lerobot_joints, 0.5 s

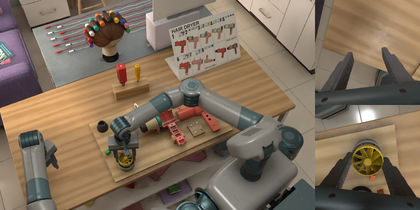R joints 88 -10 -92 78 -92 88 119, 530 211 79, -1 1 -100, 51 86 0, 66. L joints 95 63 -87 84 -89 99 -139, 617 526 181, 0 0 -100, 35 -94 0, 63. Torso joints 654. Base. Camera -149 546 1502, 47 -36 -80, -61 -80 0
{"right_j1.pos": 87.6, "right_j2.pos": -10.5, "right_j3.pos": -91.6, "right_j4.pos": 78.0, "right_j5.pos": -91.9, "right_j6.pos": 87.8, "right_j7.pos": 119.1, "right_grip.pos": 51, "left_j1.pos": 95.5, "left_j2.pos": 63.4, "left_j3.pos": -86.6, "left_j4.pos": 83.7, "left_j5.pos": -88.7, "left_j6.pos": 98.6, "left_j7.pos": -139.3, "left_grip.pos": 49, "t1.pos": 654.1, "forward.pos": 0.0, "left.pos": 0.0, "turn_left.pos": 0.0}

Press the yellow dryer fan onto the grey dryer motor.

{"right_j1.pos": 87.0, "right_j2.pos": -10.4, "right_j3.pos": -92.2, "right_j4.pos": 78.0, "right_j5.pos": -92.4, "right_j6.pos": 87.3, "right_j7.pos": 119.1, "right_grip.pos": 43, "left_j1.pos": 95.5, "left_j2.pos": 63.4, "left_j3.pos": -86.6, "left_j4.pos": 83.7, "left_j5.pos": -88.7, "left_j6.pos": 98.6, "left_j7.pos": -139.3, "left_grip.pos": 49, "t1.pos": 654.1, "forward.pos": 0.0, "left.pos": 0.0, "turn_left.pos": 0.0}
